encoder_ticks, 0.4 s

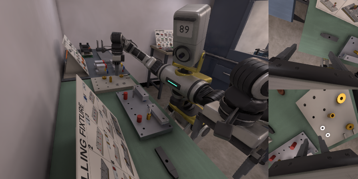R joints 132 61 -99 112 -60 108 -100, 344 -260 117, 0 1 -100, -43 -90 -1, 34. L joints 162 69 -130 99 -63 115 -152, 336 391 154, 0 0 -100, 0 -100 0, 110. Torso joints 240. Base. Camera 632 474 449, -43 -75 -50, -88 47 6
3547,2740,927,3322,1369,3271,909,34,3889,2833,574,3175,1332,3356,315,110,240,0,0,2048

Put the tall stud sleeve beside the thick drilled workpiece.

3558,2863,883,3268,1276,3330,729,34,3888,2833,574,3175,1331,3356,315,110,240,0,0,2048
